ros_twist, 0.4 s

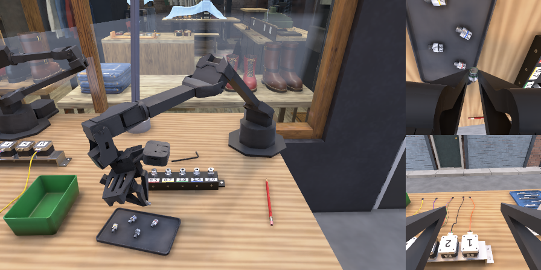R 268 -488 210, 96 10 -28, 12 -99 4, 66. L 469 180 65, -12 32 -94, -99 -4 12, 11. Camera 889 355 476, -87 -9 -48, -10 99 1

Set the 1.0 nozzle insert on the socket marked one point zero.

right_twist: {linear: {x: 0.000, y: 0.000, z: 0.000}, angular: {x: 0.00, y: 0.00, z: 0.00}}
right_gripper: {position: 0.066}
left_twist: {linear: {x: -0.117, y: 0.061, z: 0.074}, angular: {x: -1.08, y: 0.99, z: -1.13}}
left_gripper: {position: 0.007}
